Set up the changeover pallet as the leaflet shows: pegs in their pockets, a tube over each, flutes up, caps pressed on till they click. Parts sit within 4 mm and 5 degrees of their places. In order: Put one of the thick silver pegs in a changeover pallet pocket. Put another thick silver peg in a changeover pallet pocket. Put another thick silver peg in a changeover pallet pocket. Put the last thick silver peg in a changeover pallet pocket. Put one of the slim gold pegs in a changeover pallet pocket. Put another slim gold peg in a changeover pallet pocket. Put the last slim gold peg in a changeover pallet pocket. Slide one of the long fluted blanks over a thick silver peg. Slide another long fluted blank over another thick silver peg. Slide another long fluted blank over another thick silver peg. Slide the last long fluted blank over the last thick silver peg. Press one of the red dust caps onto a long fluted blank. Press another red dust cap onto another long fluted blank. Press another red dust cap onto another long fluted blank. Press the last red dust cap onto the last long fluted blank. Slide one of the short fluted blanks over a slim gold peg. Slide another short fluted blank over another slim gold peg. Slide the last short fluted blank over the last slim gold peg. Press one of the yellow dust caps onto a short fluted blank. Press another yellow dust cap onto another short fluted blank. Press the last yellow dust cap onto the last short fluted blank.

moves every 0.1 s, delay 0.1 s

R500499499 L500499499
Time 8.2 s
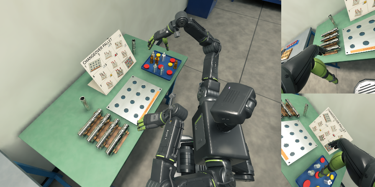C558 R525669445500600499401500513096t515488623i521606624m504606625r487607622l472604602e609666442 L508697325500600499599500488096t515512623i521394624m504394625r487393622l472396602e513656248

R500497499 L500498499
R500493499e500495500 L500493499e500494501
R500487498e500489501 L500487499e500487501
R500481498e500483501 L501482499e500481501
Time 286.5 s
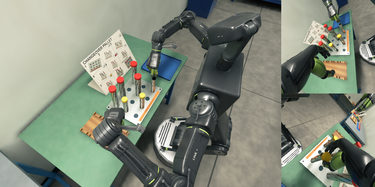C558 R517695413501600500471500404029t515523624i524567625m506568625r490542556l478542551e573650492 L473664312500600500502500400051t515486624i524420625m506420625r490460566l478461559e524649250

hold
hold
hold
R501499500
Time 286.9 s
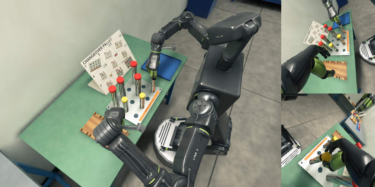C558 R517695413500600500471500404029t515523624i524567625m506568625r490542556l478542551e572650492 L474664312500600500502500400051t515486624i524420625m506420625r490460566l478461559e524649250

hold
R501500500
R502502500
R502504500
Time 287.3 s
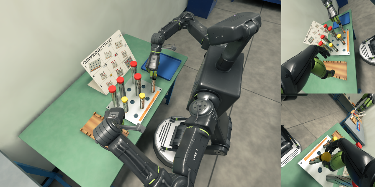C558 R517696412500600500471500404029t515523624i524567625m506568625r490542556l478542551e572650492 L473664312500600500502500400051t515486624i524420625m506420625r490460566l478461559e524649250

R502504500
R501504500
R501504499
R502504499
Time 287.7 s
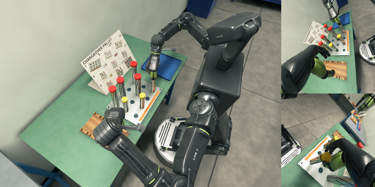C558 R517698412500600500471500404029t515523624i524567625m506568625r490542556l478542551e572651492 L473664312500600500502500400051t515486624i524420625m506420625r490460566l478461559e524649250

R502504500
R502505500
R502505501
R502504500
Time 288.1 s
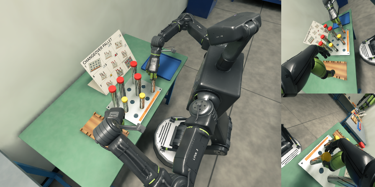C558 R517700412500600500471500404029t515523624i524567625m506568625r490542556l478542551e572653492 L473664312500600500502500400051t515486624i524420625m506420625r490460566l478461559e524649250

R501504500
R501504500
R501504501
R501504501
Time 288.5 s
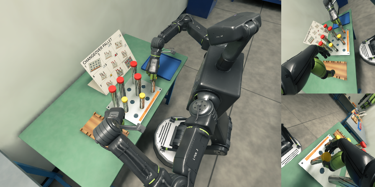C558 R517702412500600500471500404029t515523624i524567625m506568625r490542556l478542551e572654492 L473664312500600500502500400051t515486624i524420625m506420625r490460566l478461559e524649250

R502504501
R502503500
hold
hold
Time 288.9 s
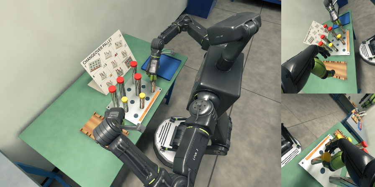C558 R517704412500600500471500404029t515523624i524567625m506568625r490542556l478542551e572654492 L474664312500600500502500400051t515486624i524420625m506420625r490460566l478461559e524649250

hold
R501503501e500499500
R501506501e500500500
R502508501e499503499
R502510501t504529490i497484495r500501500e499505499
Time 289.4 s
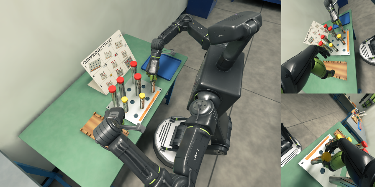C558 R517704412500600499471499404029t515523624i524566625m506567624r490542556l478542551e572654492 L474664312500600500502500400051t515486624i524420625m506420625r490460566l478461559e524649250

R502510501
hold
hold
hold
R502501502t501519496i499491498m500492498
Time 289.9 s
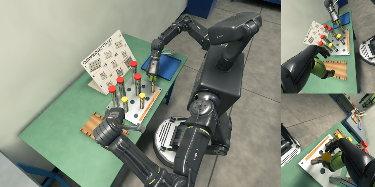C558 R517705412500600499471499404029t515522624i524566625m506567624r490543556l478542551e572654492 L474664312500600500502500400051t515486624i524420625m506420625r490460566l478461559e524649250

R502496502t500503500i500498500m500499500
R501496501t500498500i500502500m500501500
Rt500497500i500504500m500503500
Rt500494500i500509500m500508500r500499501l500499501
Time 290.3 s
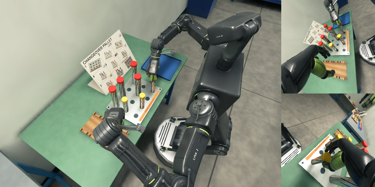C558 R517704412501600500471500404033t515520624i524568625m506568625r490543556l478542551e572654492 L473664312500600500502500400051t515486624i524420625m506420625r490460566l478461559e524649250

Rt500492500i500511500m500511500r500500503l500500503
Rt500496500i500508500m500508501r500498506l500499504
Rr500499504l501497504
R502500501t500501500r500497504l501498505
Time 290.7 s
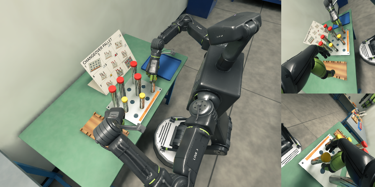C558 R517704412500600500471500404050t515514624i524579625m506578625r490542560l478541554e572654492 L474664312500600500502500400051t515486624i524420625m506420625r490460566l478461559e524649250

Rr500498503
Rm501500500r500499503
R502499501r500500502l500500502
hold
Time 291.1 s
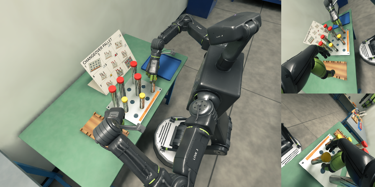C558 R518704412500600500471500404049t515514624i524579625m507579625r490540565l478539559e572654492 L473664312500600500502500400051t515486624i524420625m506420625r490460566l478461559e524649250

Rr500501502
R501493500
R501482500
R504471502
R508462505
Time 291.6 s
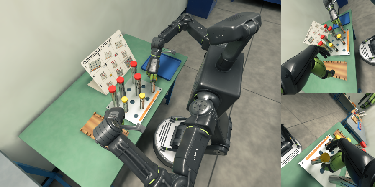C558 R518699412500600500471500404049t515514624i524579625m507579625r490541566l478539560e573651492 L473664312500600500502500400051t515486624i524420625m506420625r490460566l478461559e524649250

R514459508e513478505
R521459511e518479506 Le499501500
R525461512
R526463513
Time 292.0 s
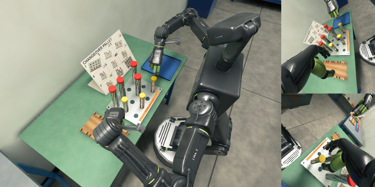C558 R525682416500600500471500404049t515514624i524579625m507579625r490541566l478539560e581643495 L473664312500600500502500400051t515486624i524420625m506420625r490460566l478461559e524649250

R526465514
R525464513
R522469511
R517476509
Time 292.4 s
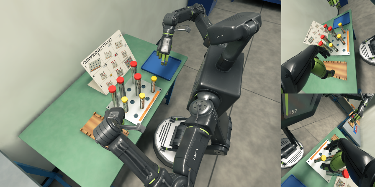C558 R535666421500600500471499404049t515514624i524579625m507579625r490541566l478539560e591639497 L474664312500600500502500400051t515486624i524420625m506420625r490460566l478461559e524649250

R511485506
R505493503
R502498501
hold
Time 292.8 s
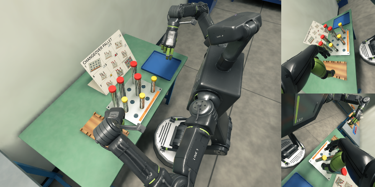C558 R539661423500600500471500404049t515514624i524579625m507579625r490541566l478539560e593638497 L474664312500600500502500400051t515486624i524420625m506420625r490460566l478461559e524649250

hold
hold
hold
hold
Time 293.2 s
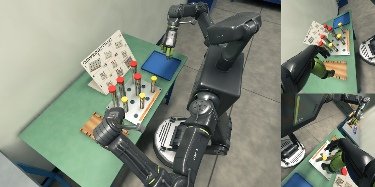C558 R539661423500600500471500404049t515514624i524579625m507579625r490541566l478539560e593638497 L473664312500600500502500400051t515486624i524420625m506420625r490460566l478461559e524649250

hold
hold
hold
hold
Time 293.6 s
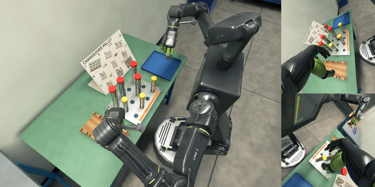C558 R539661423500600500471500404049t515514624i524579625m507579625r490541566l478539560e593638497 L473664312500600500502500400051t515486624i524420625m506420625r490460566l478461559e524649250

done
